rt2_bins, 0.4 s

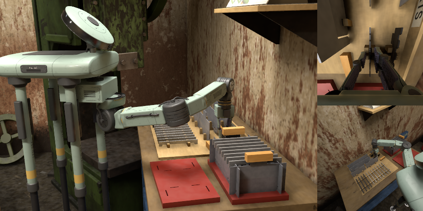R 727 168 63, 0 0 -100, 95 32 0, 22. Base. Camera 775 -1408 630, -22 94 -26, 98 22 -3

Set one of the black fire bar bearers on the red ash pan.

0 128 128 127 128 128 128 255 128 128 128
